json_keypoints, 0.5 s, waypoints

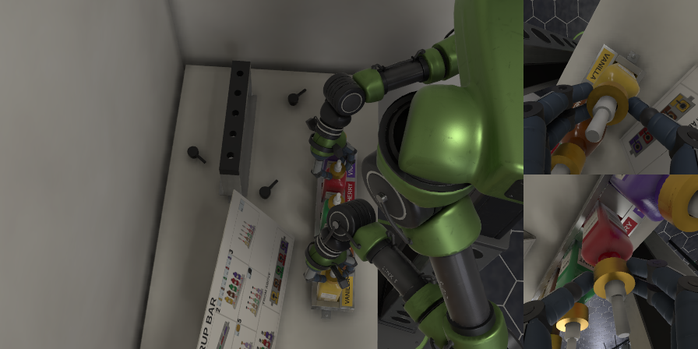R 201 -34 193, -29 8 -95, -59 -80 11, 30, tips 0 -23 144, 12 24 146, -12 25 146. L 146 224 190, -22 3 -97, 76 63 -15, 32, tips 0 24 145, 12 -26 146, -12 -24 146. Base. Camera 176 617 1548, 13 -39 -91, -96 -29 -1
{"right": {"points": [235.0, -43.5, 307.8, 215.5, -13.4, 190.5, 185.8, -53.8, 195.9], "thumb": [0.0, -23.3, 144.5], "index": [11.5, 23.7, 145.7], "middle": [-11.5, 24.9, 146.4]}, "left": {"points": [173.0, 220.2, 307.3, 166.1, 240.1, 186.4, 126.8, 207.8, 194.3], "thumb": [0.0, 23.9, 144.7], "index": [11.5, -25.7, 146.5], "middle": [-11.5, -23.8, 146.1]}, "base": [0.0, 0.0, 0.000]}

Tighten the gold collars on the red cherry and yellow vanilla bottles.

{"right": {"points": [235.1, -39.2, 307.8, 213.7, -10.4, 190.3, 187.1, -55.0, 195.8], "thumb": [0.0, -25.0, 144.8], "index": [11.5, 25.0, 145.7], "middle": [-11.5, 26.2, 146.2]}, "left": {"points": [172.7, 224.0, 307.4, 164.6, 243.7, 186.2, 127.4, 205.0, 194.6], "thumb": [0.0, 25.8, 144.6], "index": [11.5, -27.4, 146.4], "middle": [-11.5, -25.6, 145.9]}, "base": [-0.7, -0.3, 0.000]}
